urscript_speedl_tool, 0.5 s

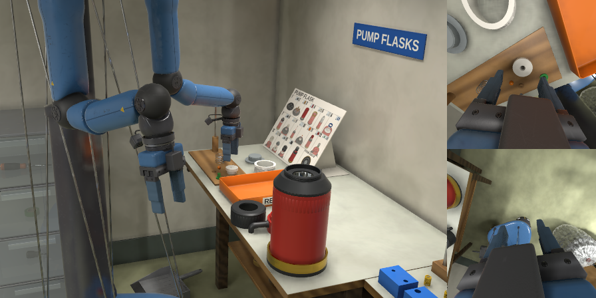R -112 471 995, 14 99 -10, -57 0 -82, 60. L 38 658 1825, 1 100 0, -36 0 -93, 72. Base. Camera 735, 1 33 94, 100 -2 0

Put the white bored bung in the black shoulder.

speedl(in_tool([0.000, 0.000, 0.000, 0.00, 0.00, 0.00]), a=5) # right
rq_move(93) # right
speedl(in_tool([0.008, 0.000, 0.031, -0.01, -0.01, -0.05]), a=5) # left
rq_move(61) # left
set_base([0.000, 0.000, 0.000])
